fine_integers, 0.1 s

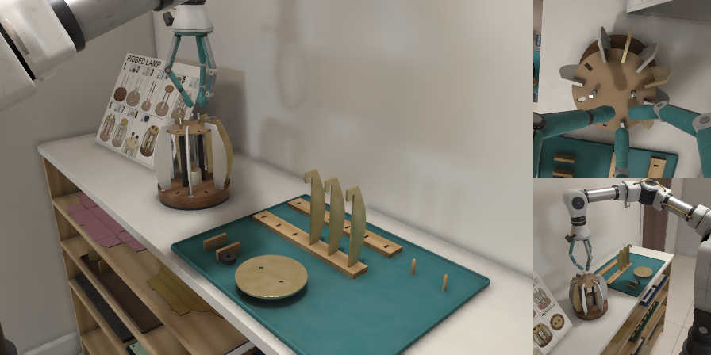R 530 141 230, -1 0 -100, 96 -29 -1, 17, tips 0 -15 200, 13 7 199, -13 7 199. Base. Camera 59 -778 478, 54 75 -39, 81 -58 -1
53040,14084,22992,-25172,-18699,62,1671,0,-1500,19979,1276,683,19950,-1291,723,19929,0,0,0

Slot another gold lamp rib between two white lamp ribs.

53868,6664,22696,-27451,-15284,13,1677,0,-1494,19982,1294,677,19943,-1244,687,19926,2,-6,1
